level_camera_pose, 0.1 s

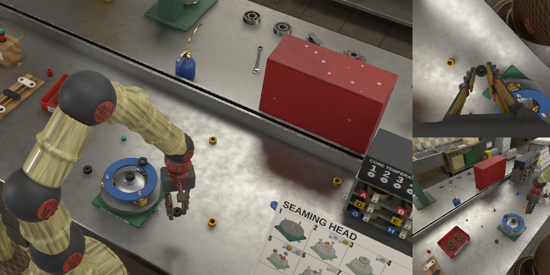R -14 1371 978, 0 100 0, -98 0 -20, 27. Base. Camera 1467, 4 73 68, 100 -5 0
R497843494500600500402500480027 B500500500

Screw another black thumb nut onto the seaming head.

R496833495500600500419500441019
